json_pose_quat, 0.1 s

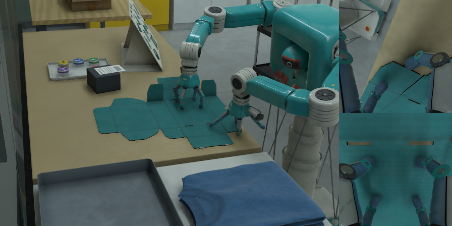R 534 -27 815, -1 1 -100, -71 70 1, 89, tips 0 -50 123, 48 0 123, 0 53 124, -48 0 123. L 417 203 808, -6 -21 -98, 28 94 -22, 40, tips 0 27 111, 94 0 110, 0 -26 111, -95 0 110. Base. Camera 1047 1610 1629, -23 -86 -45, -97 25 2
{"right": {"position": [0.534, -0.027, 0.815], "rotation": [0.001, 0.386, -0.922, -0.004], "gripper": 0.089, "thumb": [0.000, -0.050, 0.123], "index": [0.048, 0.000, 0.123], "middle": [0.000, 0.053, 0.124], "ring": [-0.048, 0.000, 0.123]}, "left": {"position": [0.417, 0.203, 0.808], "rotation": [0.012, -0.143, -0.984, 0.108], "gripper": 0.040, "thumb": [0.000, 0.027, 0.111], "index": [0.094, 0.000, 0.110], "middle": [0.000, -0.026, 0.111], "ring": [-0.095, 0.000, 0.110]}, "base": [0.000, 0.000, 0.000]}

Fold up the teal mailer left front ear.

{"right": {"position": [0.532, -0.028, 0.796], "rotation": [-0.001, 0.386, -0.922, -0.004], "gripper": 0.092, "thumb": [0.000, -0.049, 0.123], "index": [0.055, 0.000, 0.125], "middle": [0.000, 0.056, 0.124], "ring": [-0.059, 0.000, 0.123]}, "left": {"position": [0.419, 0.197, 0.802], "rotation": [0.013, -0.144, -0.984, 0.107], "index": [0.097, 0.000, 0.108], "middle": [0.000, -0.027, 0.111], "ring": [-0.097, 0.000, 0.108]}}
